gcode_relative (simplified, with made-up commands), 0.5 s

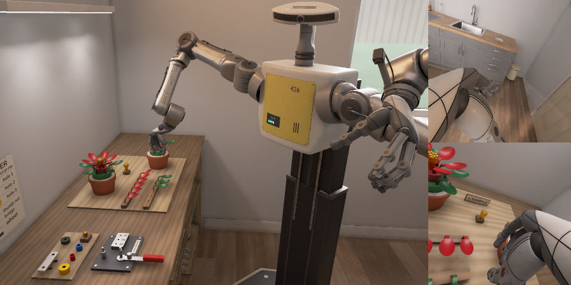R 312 -591 162, -2 2 -100, 25 -97 -2, 22, tips 14 25 134, 25 78 135, 6 48 125, -12 70 131. L 457 451 547, 68 -37 -63, -37 -92 13, 104, tips 9 10 133, 25 -112 135, 6 -113 135, -11 -113 131. Base. Camera 986 729 785, -56 -74 -37, -80 60 2

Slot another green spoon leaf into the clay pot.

T1 G91 G1 X30.9 Y65.1 Z-14.6 A-0.1 B-0.7 C-20.6 S22.2
